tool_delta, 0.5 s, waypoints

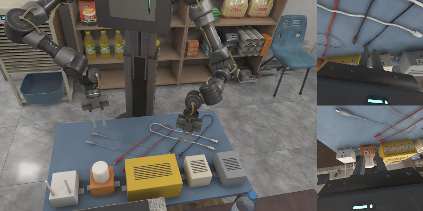R -210 778 687, 22 77 -60, 94 0 35, 29. L 177 867 682, -7 93 -36, 96 -3 -26, 13. Base. Camera 937, 4 69 73, 100 -6 0

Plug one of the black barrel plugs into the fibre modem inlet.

R500500500 L480492527523499549514 B500500500
